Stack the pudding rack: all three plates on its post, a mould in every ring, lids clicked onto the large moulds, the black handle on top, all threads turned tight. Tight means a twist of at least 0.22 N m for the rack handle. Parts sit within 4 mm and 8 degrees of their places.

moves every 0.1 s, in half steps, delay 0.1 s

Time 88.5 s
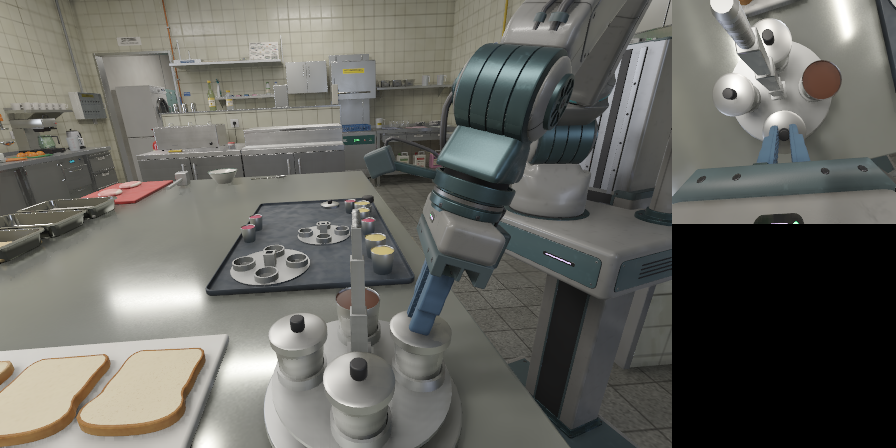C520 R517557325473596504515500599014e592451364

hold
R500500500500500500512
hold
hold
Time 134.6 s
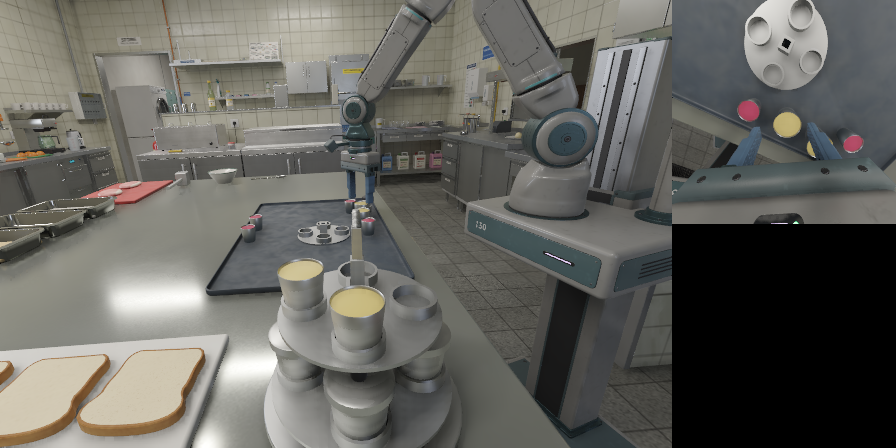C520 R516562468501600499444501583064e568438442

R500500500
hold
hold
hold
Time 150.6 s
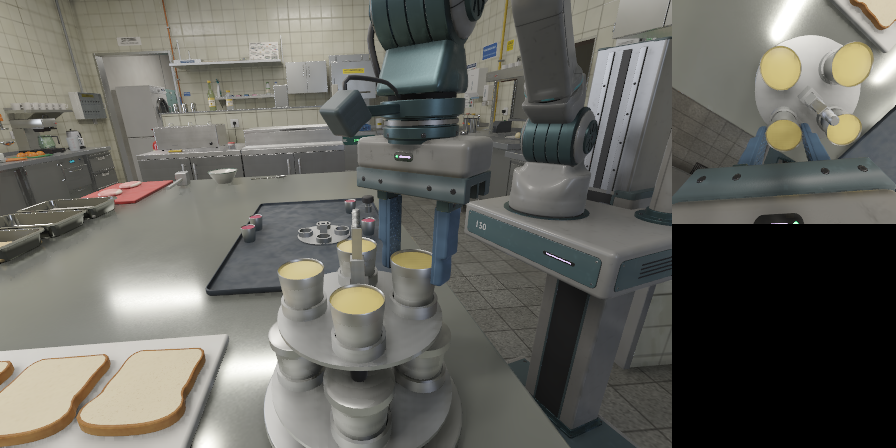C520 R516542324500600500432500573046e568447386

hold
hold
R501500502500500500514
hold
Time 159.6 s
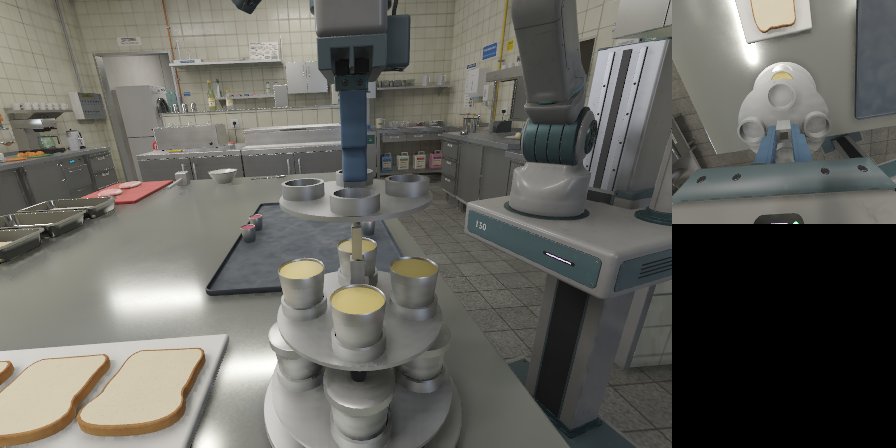C520 R501517325501600499507500600019e567449383

R500514500
R500514500
R500514500
R501514502
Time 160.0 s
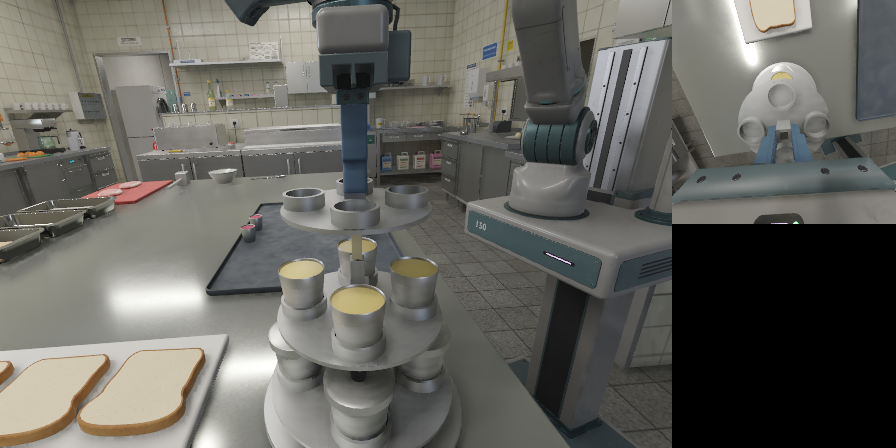C520 R501520325500600500507500600019e567450383

R501514502
R501512502
R500512500
R500512500
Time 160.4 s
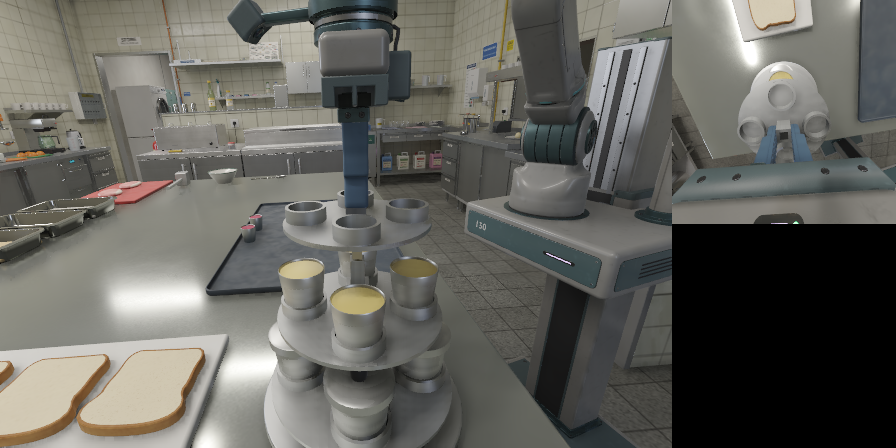C520 R502523325500600500507500600019e567450383

hold
R500502503
hold
hold
R501510502
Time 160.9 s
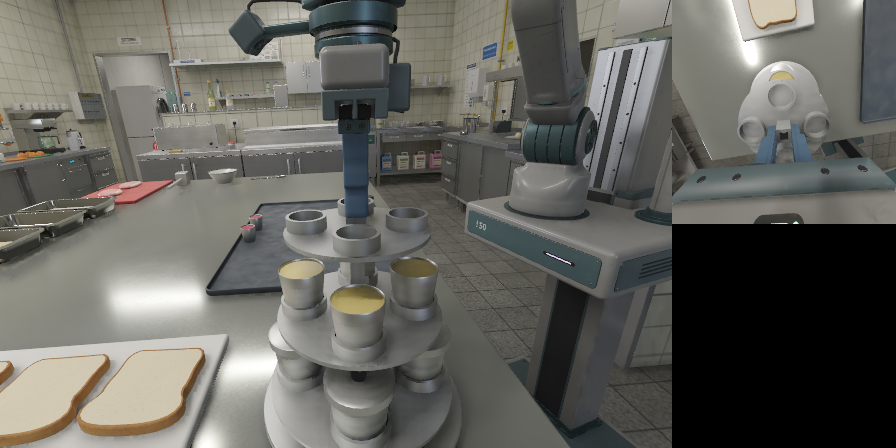C520 R502525325500600500507500600019e567450383

R501520502
R500528500
R498526501
R501520502
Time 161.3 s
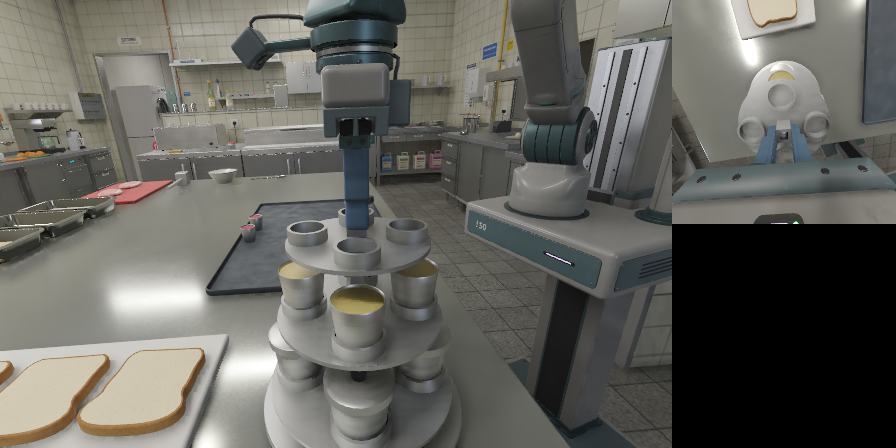C520 R502529325500600500507500600019e566451382

R501514502
hold
hold
hold
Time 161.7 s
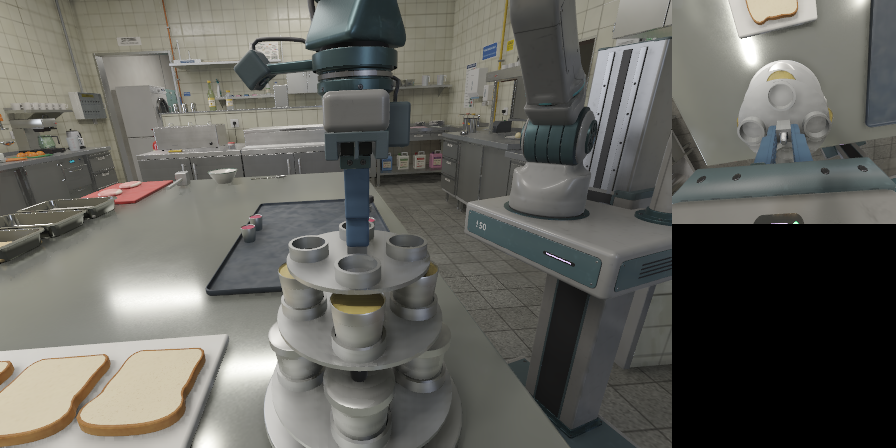C520 R502532325500600500507500600019e566451382

R498502501500500500534
hold
hold
hold
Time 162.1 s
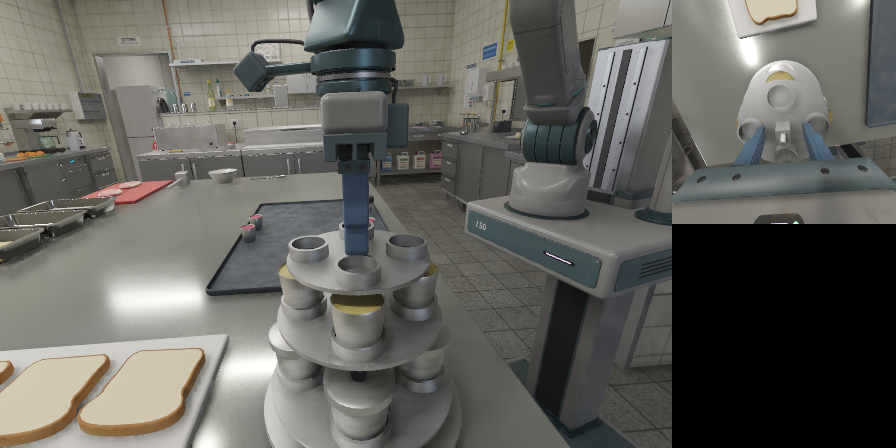C520 R501532325500600500507500600053e566451382

R505488504
R512466514
R530456533500498500500
R551464559
R561482579500496500500
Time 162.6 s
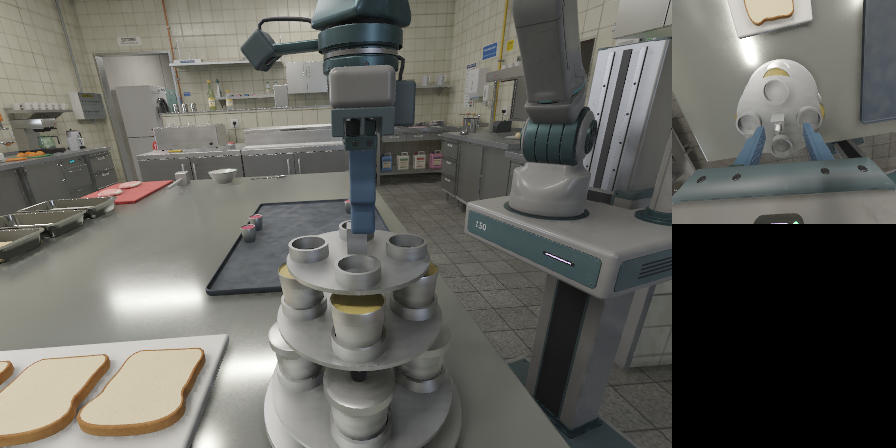C520 R506526330500600500506500600053e572444388

R558500593500496500500
R546514600502496499500
R531524606502496499500
R516530609
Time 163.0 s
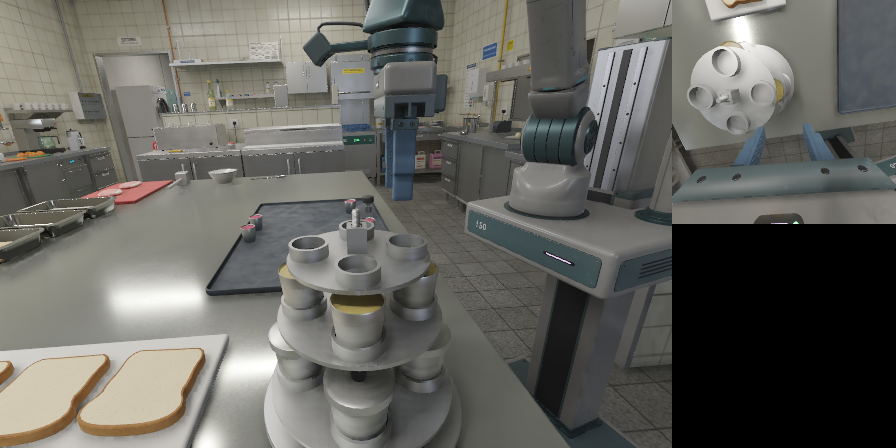C520 R516526347500600500504500600053e581435398

R505534611500496500500
R501534609
R498534609502496499500
R498536609
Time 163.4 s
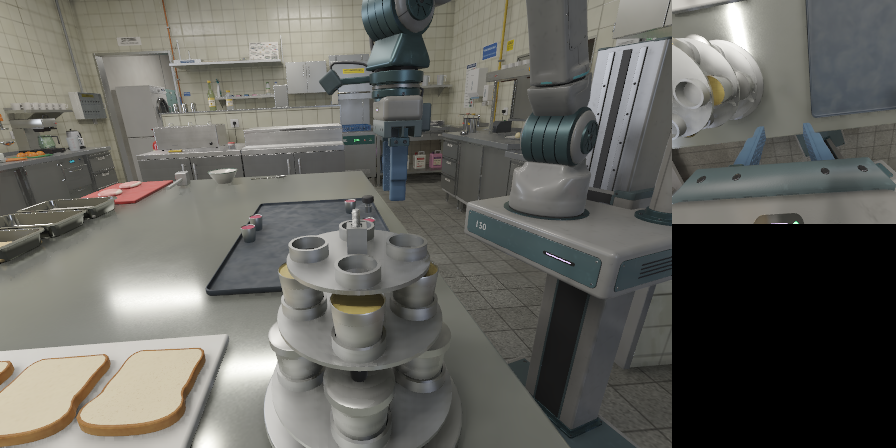C520 R519534372500600499501501600053e586430409

R498536609502496499500
R500536608
R498534609500496500500
R498536609
